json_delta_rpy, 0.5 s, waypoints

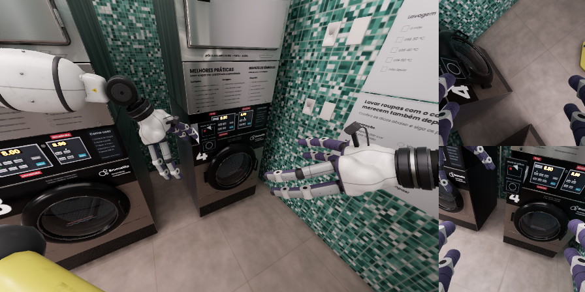R 618 -89 1084, 47 73 -50, 87 -48 12, 202, tips 29 -117 235, 29 116 235, -29 116 235, -29 -116 235. L 643 369 1015, 33 -32 -89, -94 -13 -31, 202, tips 29 117 235, 29 -117 234, -29 -117 234, -29 117 235. Camera 157 27 1403, 81 26 -52, 31 -95 0

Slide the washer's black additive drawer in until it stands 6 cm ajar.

{"right": {"position": {"x": -0.3, "y": 0.2, "z": 0.2}, "rotation": {"roll": 0.2, "pitch": -0.1, "yaw": 0.1}}, "left": {"position": {"x": 62.4, "y": -79.0, "z": -34.9}, "rotation": {"roll": 11.8, "pitch": -0.6, "yaw": -10.6}}}
